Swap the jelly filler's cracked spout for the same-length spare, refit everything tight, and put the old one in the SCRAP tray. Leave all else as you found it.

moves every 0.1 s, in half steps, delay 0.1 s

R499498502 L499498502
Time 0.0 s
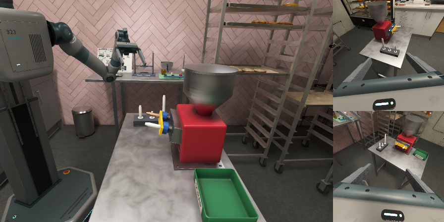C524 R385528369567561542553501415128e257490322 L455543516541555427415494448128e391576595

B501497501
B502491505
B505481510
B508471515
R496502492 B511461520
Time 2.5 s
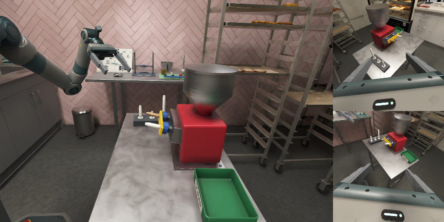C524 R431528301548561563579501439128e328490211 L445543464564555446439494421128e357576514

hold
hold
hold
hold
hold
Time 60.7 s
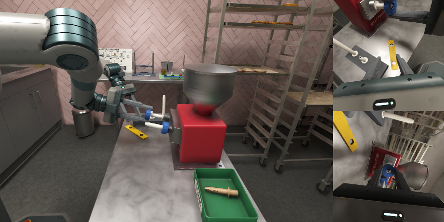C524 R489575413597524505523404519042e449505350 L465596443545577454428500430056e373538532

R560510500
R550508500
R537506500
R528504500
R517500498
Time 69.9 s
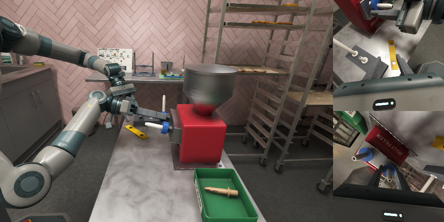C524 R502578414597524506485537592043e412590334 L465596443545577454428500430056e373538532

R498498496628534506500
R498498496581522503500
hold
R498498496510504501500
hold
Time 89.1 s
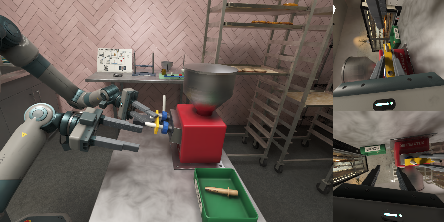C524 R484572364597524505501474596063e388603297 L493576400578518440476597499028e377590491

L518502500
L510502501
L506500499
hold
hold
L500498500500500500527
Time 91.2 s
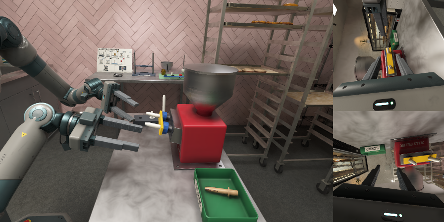C524 R483572364597524505501474596063e388603297 L472570407578518440476597499055e360590499

L498498499
hold
hold
hold
hold
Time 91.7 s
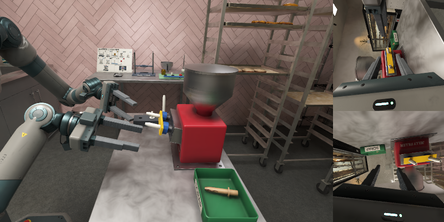C524 R484572364597524505501474596063e388603297 L471570407578518440476597498055e359590499

hold
hold
hold
hold
hold
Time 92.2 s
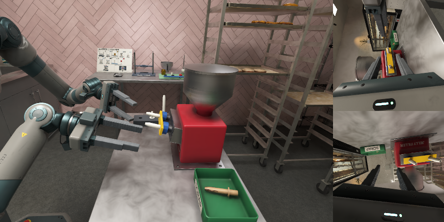C524 R484572364597524505501474596063e388603297 L471570407578518440476597498055e359590499

done
